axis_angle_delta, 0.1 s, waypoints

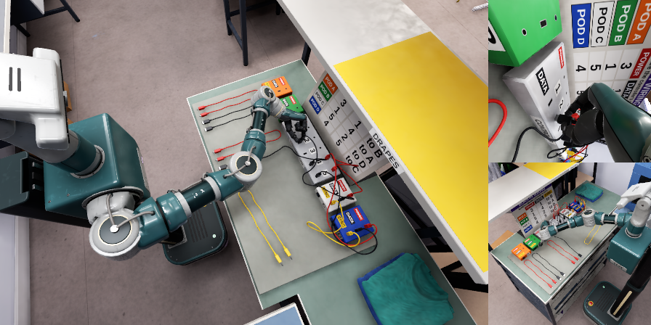R 656 33 896, 0 -77 -64, 100 0 0, 3, tips 14 35 124, 15 60 126, 7 45 63, -10 43 56, -22 42 51. Base. Camera 330 -315 1723, 9 37 -92, 93 -36 -5

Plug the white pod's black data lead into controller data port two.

position: -0.4 0.0 -1.0; rotation: 0.41 0.89 -0.21 0.6; gripper: 0.0; thumb: 0.7 3.4 -1.7; index: 0.8 -3.9 -2.1; middle: 0.0 0.0 0.0; ring: 0.0 -0.1 0.0; little: 0.0 0.0 0.0
base: 0.0 0.0 0.0
